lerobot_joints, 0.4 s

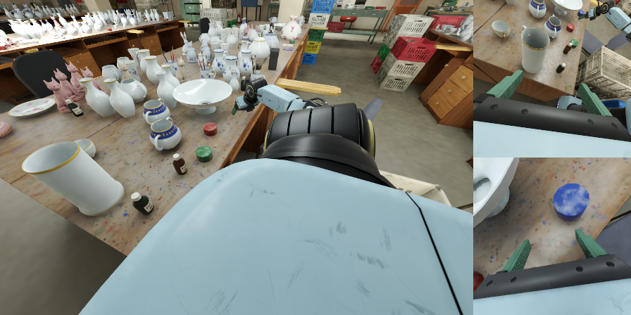R joints -21 64 33 69 -121 53 9, 328 -798 818, 46 -38 -80, -64 -77 0, 88. L joints 74 32 -48 95 -78 81 -19, 475 47 1095, 3 -76 -65, -98 -14 11, 110. Torso joints 233. Camera 52 -74 1265, 27 -63 -73, -92 -39 0
{"right_j1.pos": -21.2, "right_j2.pos": 63.5, "right_j3.pos": 32.5, "right_j4.pos": 69.2, "right_j5.pos": -121.4, "right_j6.pos": 52.7, "right_j7.pos": 8.8, "right_grip.pos": 80, "left_j1.pos": 74.0, "left_j2.pos": 32.1, "left_j3.pos": -48.0, "left_j4.pos": 95.5, "left_j5.pos": -77.8, "left_j6.pos": 80.6, "left_j7.pos": -18.9, "left_grip.pos": 100, "t1.pos": 232.7}

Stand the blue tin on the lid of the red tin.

{"right_j1.pos": -21.7, "right_j2.pos": 64.4, "right_j3.pos": 38.4, "right_j4.pos": 65.0, "right_j5.pos": -122.6, "right_j6.pos": 47.6, "right_j7.pos": 7.1, "right_grip.pos": 100, "left_j1.pos": 74.0, "left_j2.pos": 32.1, "left_j3.pos": -48.0, "left_j4.pos": 95.4, "left_j5.pos": -77.8, "left_j6.pos": 80.6, "left_j7.pos": -18.9, "left_grip.pos": 100, "t1.pos": 232.7}
